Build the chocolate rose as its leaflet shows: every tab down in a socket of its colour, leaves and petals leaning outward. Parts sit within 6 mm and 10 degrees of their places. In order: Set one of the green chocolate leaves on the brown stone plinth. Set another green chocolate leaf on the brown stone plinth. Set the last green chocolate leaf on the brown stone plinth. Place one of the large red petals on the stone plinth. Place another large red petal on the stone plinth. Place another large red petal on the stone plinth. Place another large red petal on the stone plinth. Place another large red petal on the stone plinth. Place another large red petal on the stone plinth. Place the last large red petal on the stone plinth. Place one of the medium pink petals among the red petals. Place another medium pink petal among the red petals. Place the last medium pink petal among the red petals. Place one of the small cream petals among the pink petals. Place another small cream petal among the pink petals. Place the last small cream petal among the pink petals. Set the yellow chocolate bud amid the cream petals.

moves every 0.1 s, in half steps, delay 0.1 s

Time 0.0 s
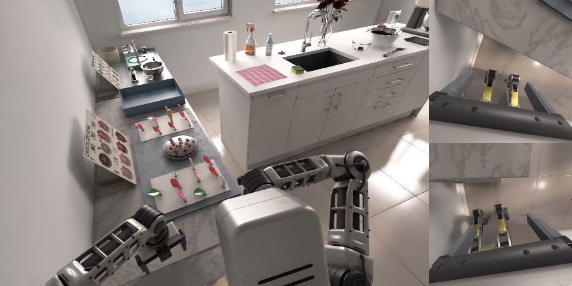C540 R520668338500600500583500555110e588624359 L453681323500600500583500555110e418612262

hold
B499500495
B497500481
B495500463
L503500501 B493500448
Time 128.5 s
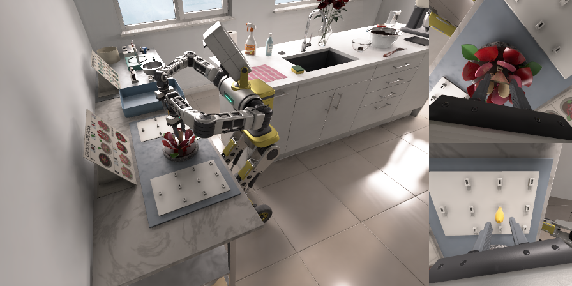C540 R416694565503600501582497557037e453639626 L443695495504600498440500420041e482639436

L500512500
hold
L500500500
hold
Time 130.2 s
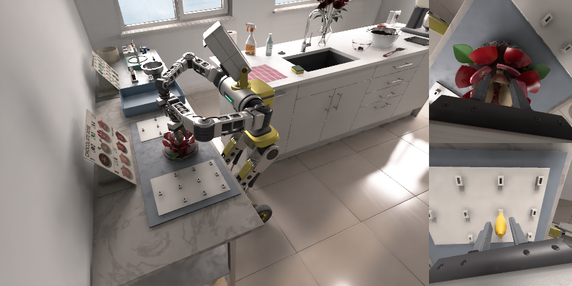C540 R415706565504600502582495557037e451641625 L443703495503600498439500421041e481643436

hold
hold
R500500500500500500496
hold
R500494500
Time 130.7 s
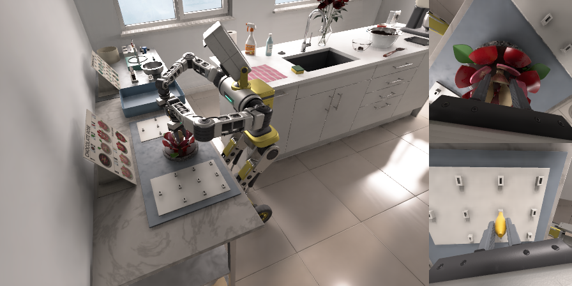C540 R415706565505600502582495557023e451641625 L443703495503600498439500421041e481643436

R500488500
R500482500
R500478500
R500482500
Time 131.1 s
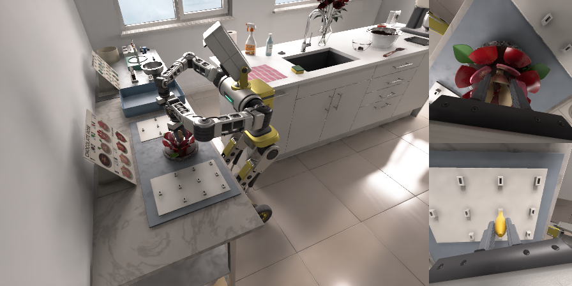C540 R416704565504600501582496557023e451640625 L443702495503600498439500421041e481643436

R500490500
hold
hold
hold
L500500500500500500510
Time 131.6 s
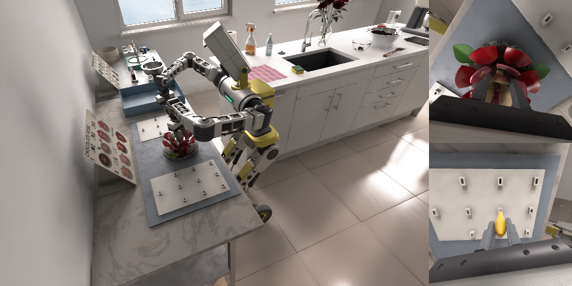C540 R415702565504600502582495557023e452640625 L443702495503600498439500421041e481643436

L500500500500500500505
hold
hold
L500492500500496500500
L501480497500492500500
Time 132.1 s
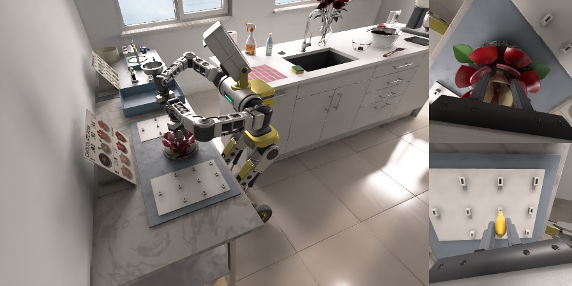C540 R415702565504600502582495557023e452640625 L443702495503600498439500421046e481643436

L504456494500480500504
L506430489498464501500e513456495
L508416482498446501507e518444492
L509414479499430503500e523446488
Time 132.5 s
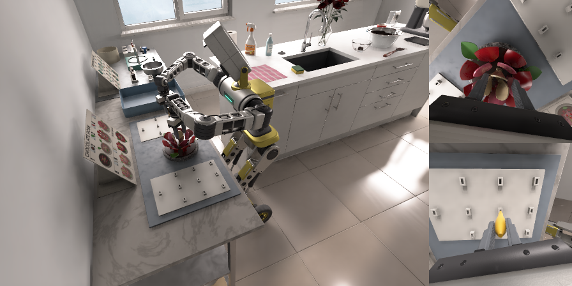C540 R416702565505600502582495557023e452640625 L444693494503600498452500412050e483638435

L512434476498420501506e524456486
L513462473498416501500e522470485
L513486473498414501506e522480480
L513496473498412501500e522484480
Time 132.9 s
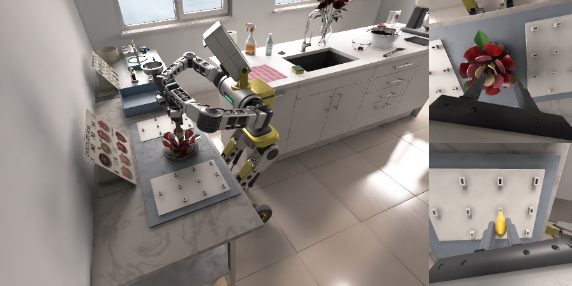C540 R416702565504600502582495557023e452640625 L446679489502600498506498400061e488629432

L513500473498412501505e522484480
L511500474498414501500e523484482
R501496497500498500500 L512500471498414501506e523486482
R501490493500496500500 L512500471498412501500e525486481
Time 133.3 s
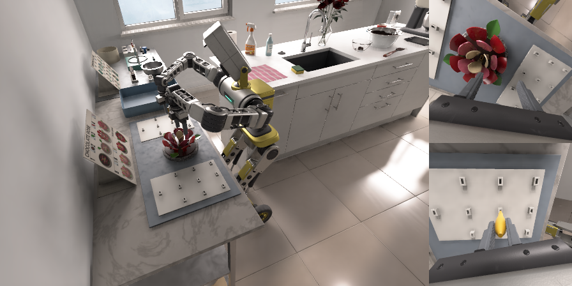C540 R416702565504600502582495557023e452640625 L449679483502600499565498424072e493625427

R505474485500490500500 L513500473499412503506e525484483
R509456475500482500500 L513500473498412501500e524484486
R515440457498470501500 L513500473498412501505e524484486
R522430443498460501500 L513500473498412501500e524484486
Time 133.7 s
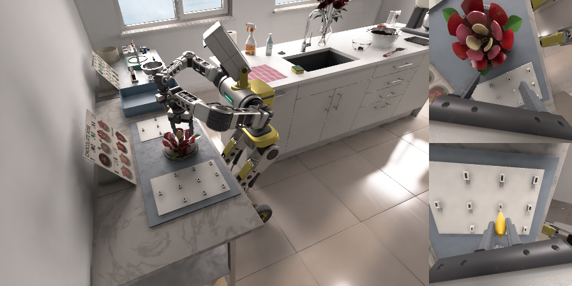C540 R417696562504600502577496563023e451638623 L451679477502600499598498480084e498622424

R527428428498452501500 L513500473498414501506e525484487
R529432419497446499500 L511500474498414501500e526484489
R531446412497440499500 L513500473498412501506e528484489
R533464408496436502500 L513500473501412502500e528486489
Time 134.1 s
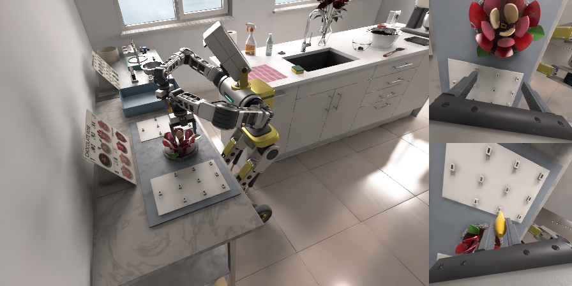C540 R422681547503600502551497586023e446629614 L454679471502600499590499543095e503618421

R535482406496436502500 L512500471501414502506e528486489
R535494406496436500500 L513500473498414501500e527486491
R535500406497436499500 L511500474498412501503e526484494
R533500408498438501500 L511500474500412500500e526486494
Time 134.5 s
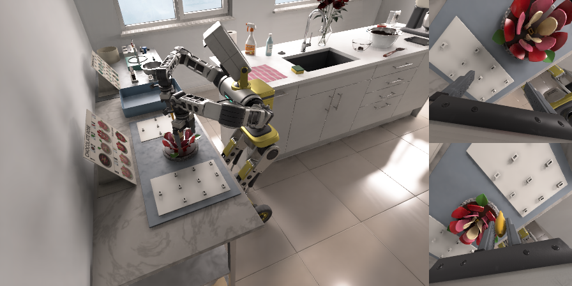C540 R429676527502600501506499600023e440623598 L456679465501600499545500589107e509615418

R531504413496442502500 L513498473500412500500e527486493
R528510421496446502500 L513500473500412500500e528486495
R524520434498454501500 L513500473498414501500e527484497
R519534447499464503500 L513500473498414501500e527484497
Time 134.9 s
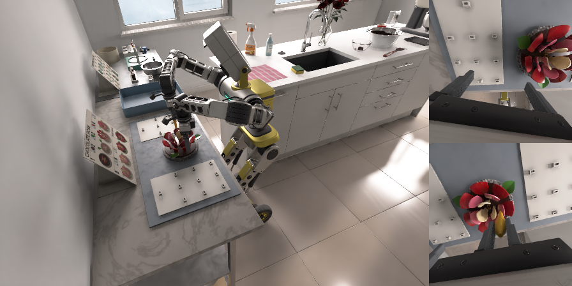C540 R435677508501600500462500593023e436622580 L459679459501600500481501598110e515612417

R513546462498474501500 L513500473500412500500e527486497
R508554477498484501500 L511500474500412500500e526490496
R504552488498492501500 L511500474498414501500e522504486
R503546497 L513498473498414501500e521514478
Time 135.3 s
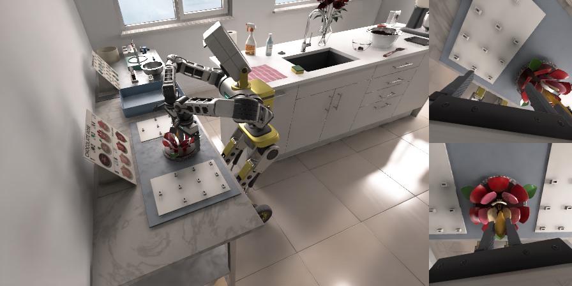C540 R438687499500600500444500583023e434626571 L461679453501600500425501567110e521609416

R500534500 L513500473500412500500e521516478
R500518500 L513500473501412502500e520516481
R500508500 L513500473500414500500e521514483
L513500473500414500500
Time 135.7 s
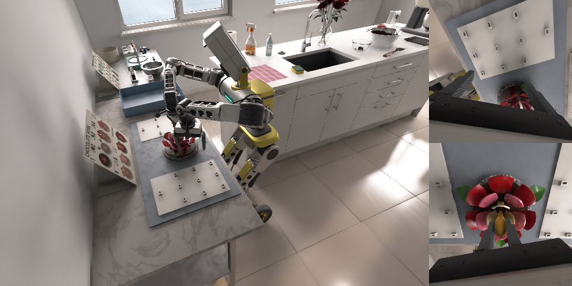C540 R439694499500600500443500582023e433629570 L464679448500600500400500508110e525612412

L511500474500418500500
L511500478500428500500
L508500484500444500500
L506500489500460500500
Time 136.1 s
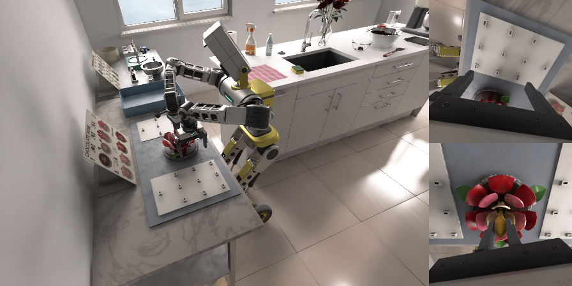C540 R439694499500600500443500582023e433629570 L466679442500600500413500450110e530613410

L501500493498476501500
L501500497498490501500
hold
L500500500500500500500
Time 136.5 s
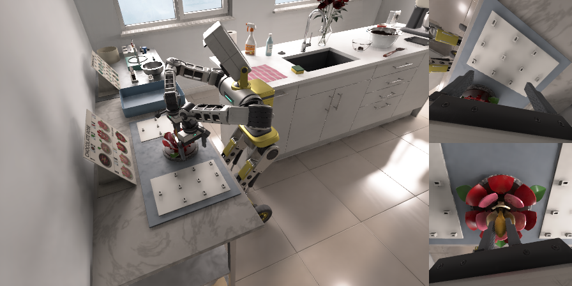C540 R439694499500600500443500582023e433629570 L467679441500600500425500433110e532613410

hold
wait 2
R500506500
R498512501
R498514501
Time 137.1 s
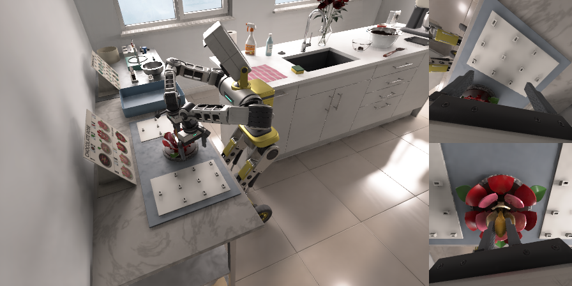C540 R439695499500600500443500582023e433629570 L467679440500600500425500433110e532613410

R500512500
R500510500
R500510500
R500514500
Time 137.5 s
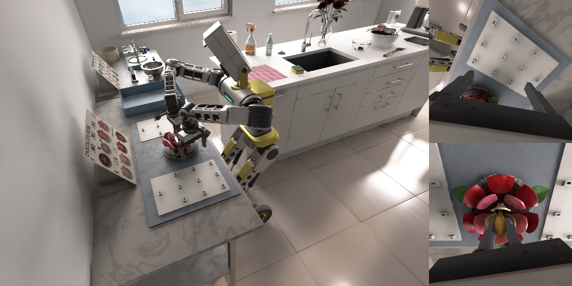C540 R438698499500600500443500582023e432630570 L467679440500600500425500433110e532613410

R503516501
R500512500
R500508500
hold
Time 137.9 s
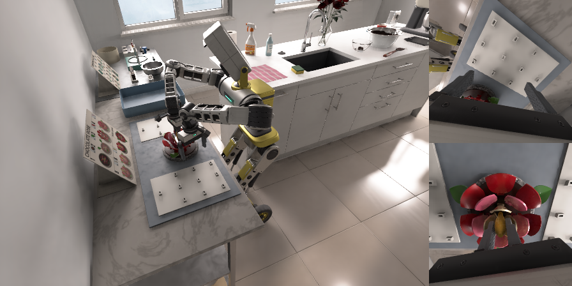C540 R438700499500600500443500582023e432632570 L467679441500600500425500433110e531613410

R500502500
hold
hold
R500500500502500499510
R500500500500500500506
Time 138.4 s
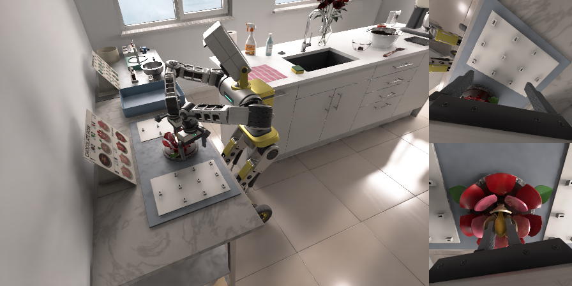C540 R438701499500600500443500582023e432632570 L467679441500600500425500433110e532613410

R500500500500500500500
hold
R500492500
R500480500
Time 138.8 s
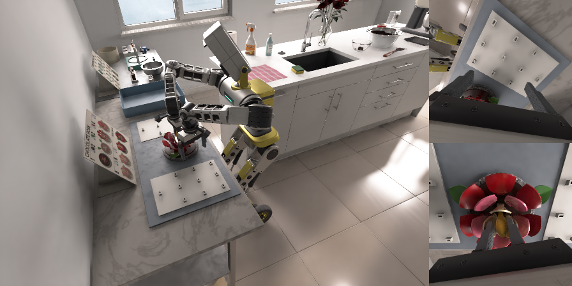C540 R439701499500600500443500582029e432632569 L467679441500600500425500433110e532613410

R499456503500500500503
R497430508
R492416523500502500516e515460531
R485420543500504500500e516462550 Le502496504
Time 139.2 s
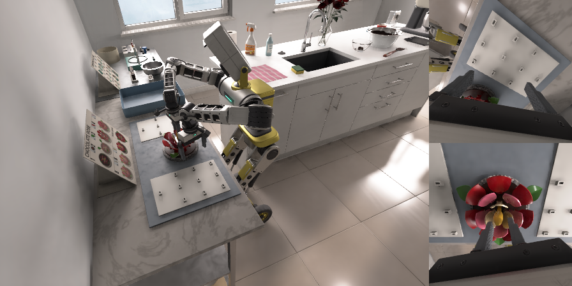C540 R438689500500600500443500582045e433628571 L467679440500600500425500433110e532613410

R477442570500508500527
R470470595500510500500
R463490610500512500530
R459498621502512499500e525518613
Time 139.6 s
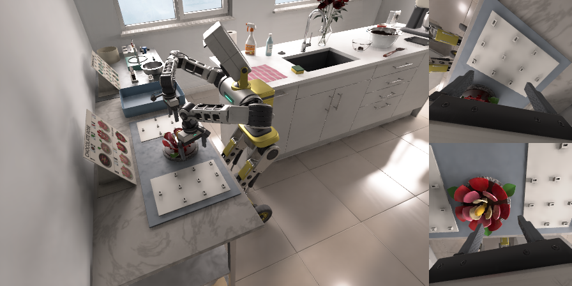C540 R433679517500600499448501585088e436624586 L467679441500600500425500433110e532612410

R459500625502514499508
R459500625502514499500
R460502618502512499500
R464502606503512501500
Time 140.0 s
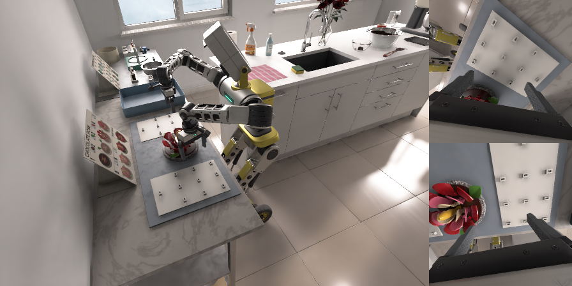C540 R424679544501600499457501590110e443630610 L467679441500600500425500433110e532612410

R472500585503510501500
R480500560501506502500
R487500536500504500500e517504519
R494500516
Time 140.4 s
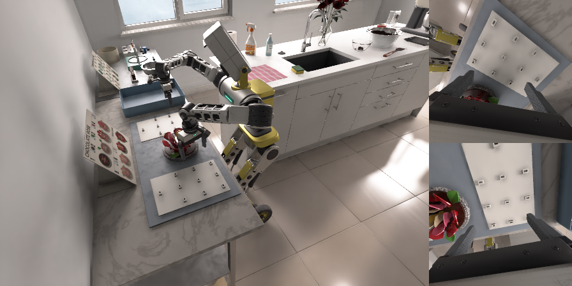C540 R419679560500600499462501593110e451637623 L467679441500600500425500433110e532612410

R497500503
hold
hold
R500500500
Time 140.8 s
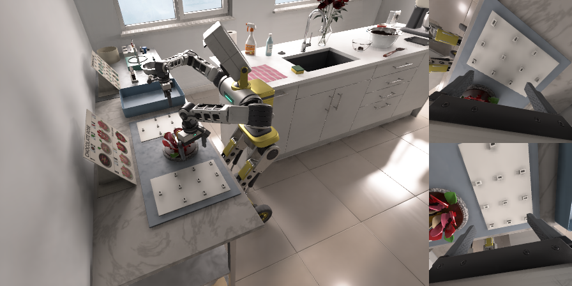C540 R419679561500600500463500593110e452636624 L467679441500600500425500433110e532612410

hold
hold
hold
hold
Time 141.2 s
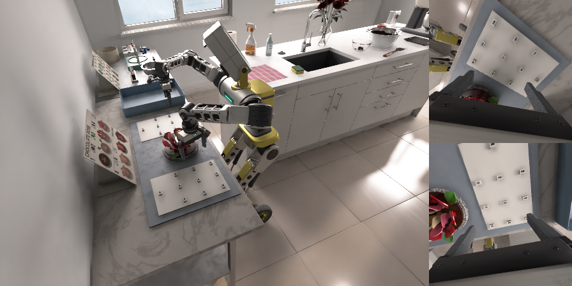C540 R419679561500600500463500593110e452636624 L467679441500600500425500433110e532612410

done
